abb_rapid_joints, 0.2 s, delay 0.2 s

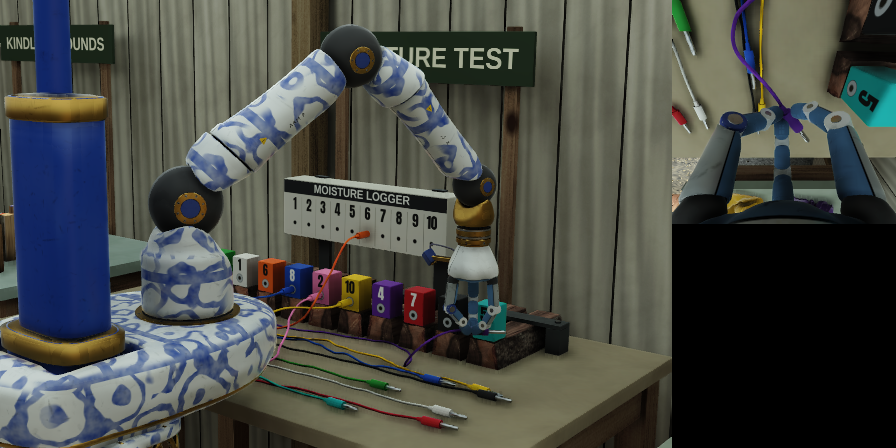R joints 34 44 10 95 -11 41 10, 508 -231 878, 1 -2 -100, 88 -47 2, 7, tips 0 -9 145, 14 9 147, -9 2 143. Torso joints 565. Base. Camera -926 -1126 1364, 75 63 -18, 65 -76 1
MoveAbsJ [34.3,43.5,10.0,95.0,-11.1,41.5,9.5], vmax, fine, tool0;
g_MoveTo 7.3;
Set_thumb [0.0,-9.5,144.9];
Set_index [13.8,9.5,146.8];
Set_middle [-8.6,1.6,143.3];
Set_torso [564.7];
Set_base [0.0,0.0,0.0];

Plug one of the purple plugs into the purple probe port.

MoveAbsJ [30.0,37.5,14.6,107.0,-15.4,36.5,4.2], vmax, fine, tool0;
g_MoveTo 0.0;
Set_thumb [0.0,-2.6,141.2];
Set_index [-0.1,0.0,138.8];
Set_middle [-0.1,0.1,139.3];
